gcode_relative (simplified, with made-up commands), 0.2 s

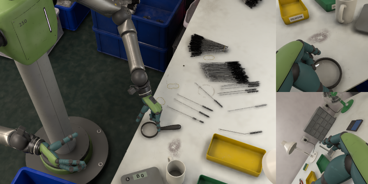R 538 -274 1035, 62 79 0, 78 -61 -8, 96, tips 15 -12 123, 21 106 124, 4 106 125, -13 107 122, -28 104 102. L 581 104 739, 6 -50 -86, -99 -10 -1, 68, tips 15 10 124, 16 -102 125, 6 -43 74, -10 -40 66, -22 -39 60. Camera 1124 -663 2227, -37 48 -80, 82 57 -4

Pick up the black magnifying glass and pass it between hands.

T2 G91 G1 X1.8 Y-1.2 Z-2.1 A0.0 B0.0 C0.0 S68.0
